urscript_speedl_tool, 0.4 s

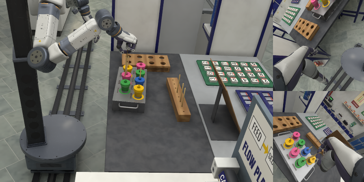R 7 675 1271, 7 100 3, 92 -8 39, 0, tips 18 38 106, 19 53 108, 7 45 62, -10 43 56, -22 42 51. L -245 823 1744, -28 96 10, -91 -29 28, 96, tips 15 12 123, 21 -106 124, 4 -106 125, -13 -107 122, -28 -104 102. Base. Camera 953, 4 57 82, 100 -7 0

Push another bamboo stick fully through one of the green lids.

speedl(in_tool([0.000, 0.001, 0.003, 0.00, 0.00, 0.00]), a=5) # right
rq_move(254) # right
set_thumb([-0.004, -0.024, 0.020]) # right
set_index([-0.006, 0.022, 0.023]) # right
set_middle([0.000, 0.002, -0.001]) # right
set_ring([0.000, 0.001, -0.002]) # right
set_little([-0.001, 0.003, -0.004]) # right
speedl(in_tool([0.000, 0.000, 0.000, 0.00, 0.00, 0.00]), a=5) # left
rq_move(0) # left
set_thumb([0.000, 0.000, 0.000]) # left
set_index([0.000, 0.000, 0.000]) # left
set_middle([0.000, 0.000, 0.000]) # left
set_ring([0.000, 0.000, 0.000]) # left
set_little([0.000, 0.000, 0.000]) # left
set_base([0.000, 0.000, 0.000])
